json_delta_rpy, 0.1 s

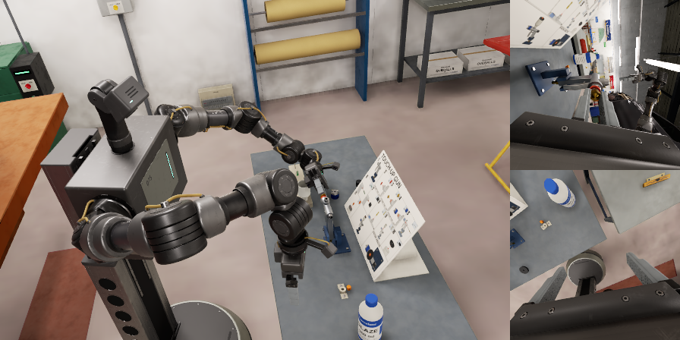R 553 -258 1075, 0 0 -100, 0 -100 0, 110. L 577 283 878, 27 -96 0, -35 -10 93, 17. Base. Camera 681 -961 1967, -21 77 -61, 98 17 -12

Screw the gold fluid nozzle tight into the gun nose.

{"left": {"position": {"x": 1.2, "y": -1.8, "z": 0.0}, "grip": 0.10}}
